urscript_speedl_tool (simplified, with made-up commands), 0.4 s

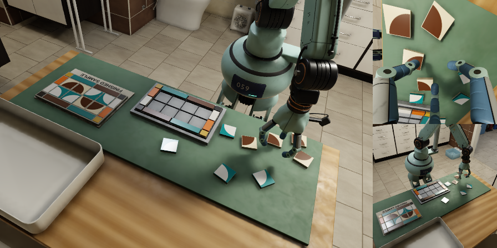R 331 602 517, -2 100 -2, -59 -3 -81, 62, tips 0 -43 146, 32 19 146, -32 19 146. Base. Camera 1516, 7 72 69, 100 -9 0

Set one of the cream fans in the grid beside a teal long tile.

speedl(in_tool([0.159, -0.066, 0.007, 0.05, -0.01, 0.12]), a=5)
rq_move(132)
set_thumb([0.000, -0.003, 0.001])
set_index([0.011, 0.006, 0.003])
set_middle([-0.011, 0.006, 0.003])
set_base([0.000, 0.000, 0.000])
